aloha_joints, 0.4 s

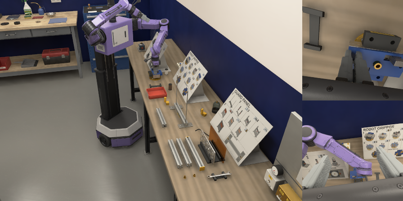R joints 130 39 101 117 86 69 18, 389 48 559, 47 67 -57, 82 -57 0, 94. L joints 94 31 66 105 65 80 -80, 447 85 82, 0 0 -100, -76 65 0, 8. Torso joints 815. Base. Camera 1741 -1558 1138, -53 65 -54, 78 63 -2
[1.640, 0.548, 1.153, 1.837, 1.126, 1.404, -1.399, 0.09, 2.270, 0.686, 1.757, 2.034, 1.507, 1.199, 0.309, 1.00, 0.815, 0.000, 0.000, 0.000]

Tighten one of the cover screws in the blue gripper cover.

[1.642, 0.548, 1.149, 1.839, 1.126, 1.405, -1.484, 0.25, 2.270, 0.686, 1.756, 2.034, 1.506, 1.198, 0.309, 1.00, 0.816, 0.000, 0.000, 0.000]
